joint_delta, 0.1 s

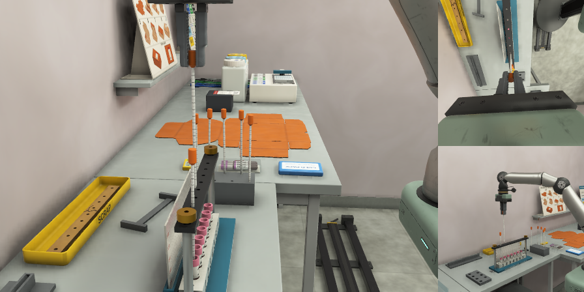R joints -15 29 20 59 -8 92 -58, 549 260 372, 0 3 -100, -100 0 0, 11. Torso joints 533. Camera 451 895 442, 9 -95 -30, -100 -9 0

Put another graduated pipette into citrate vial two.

R504496500531501473501497
